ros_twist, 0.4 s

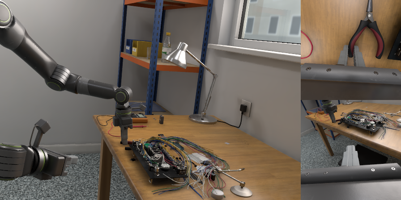R 582 95 127, 7 95 -29, 100 -7 0, 0. L 469 583 13, 7 8 -99, 71 -70 0, 13. Camera 1090 -544 488, -41 89 -21, 90 43 10

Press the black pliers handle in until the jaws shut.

right_twist: {linear: {x: 0.000, y: 0.000, z: 0.000}, angular: {x: 0.00, y: 0.00, z: 0.00}}
right_gripper: {position: 0.000}
left_twist: {linear: {x: 0.024, y: -0.025, z: -0.005}, angular: {x: 0.00, y: 0.00, z: 0.00}}
left_gripper: {position: 0.000}
